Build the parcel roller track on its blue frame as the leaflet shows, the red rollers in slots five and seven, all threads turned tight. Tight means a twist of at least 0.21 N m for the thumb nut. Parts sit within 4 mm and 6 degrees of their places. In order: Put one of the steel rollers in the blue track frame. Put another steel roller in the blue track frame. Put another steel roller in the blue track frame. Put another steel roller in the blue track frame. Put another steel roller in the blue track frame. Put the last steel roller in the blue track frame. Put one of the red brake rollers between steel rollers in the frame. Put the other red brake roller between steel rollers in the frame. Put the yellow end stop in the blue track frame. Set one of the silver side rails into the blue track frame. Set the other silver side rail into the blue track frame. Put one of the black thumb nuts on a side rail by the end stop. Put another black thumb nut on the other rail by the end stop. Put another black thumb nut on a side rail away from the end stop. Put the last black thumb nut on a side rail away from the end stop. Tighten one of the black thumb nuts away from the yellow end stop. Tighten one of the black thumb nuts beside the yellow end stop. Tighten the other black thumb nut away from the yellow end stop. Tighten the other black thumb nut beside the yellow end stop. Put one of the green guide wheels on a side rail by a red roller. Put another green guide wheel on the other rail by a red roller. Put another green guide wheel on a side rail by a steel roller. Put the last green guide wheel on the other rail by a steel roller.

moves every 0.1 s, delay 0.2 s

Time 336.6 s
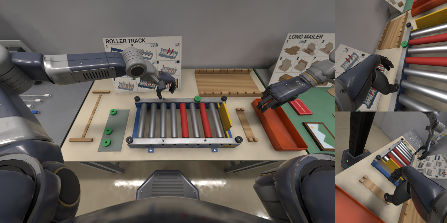C556 R602599320500600500402500482040t514519624i523574625m506574626r490540566l479539560e620562255 L489603345500600501423500436051t515486624i524420625m507420625r490459565l478460558e399538302 E500556

L446502494e467508464
L447502494
L447502494l500501501
L446502495e477515462
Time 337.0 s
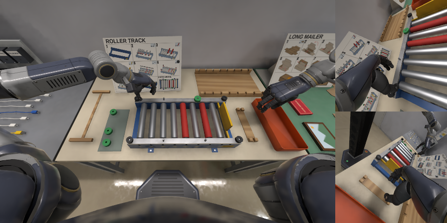C556 R602599320500600500402500482040t514519624i523574625m506574626r490540566l479539560e620562255 L466604343500600501423500436051t515486624i524420625m507420625r490460566l479460559e382540286 E500556

L446501495e481512462
L446502494e486513465
L447504494e489514467
L449510495e492518472
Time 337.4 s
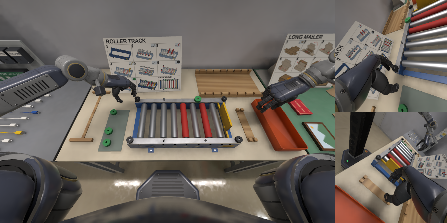C556 R602599320500600500402500482040t514519624i523574625m506574626r490540566l479539560e620562255 L442605341500600501423500436051t515486624i524420625m507420625r490460566l479461560e372547268 E500556

L454520496e495521478
L466532497e497522484
L479539497e500522493
L490534498
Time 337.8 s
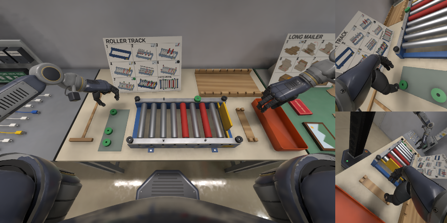C556 R602599320500600500402500482040t514519624i523574625m506574626r490540566l479539560e620562255 L421611339500600500423500436051t515486624i524420625m507420625r490460566l479461560e368555255 E500556

L497525499
L500513499
hold
L500499499
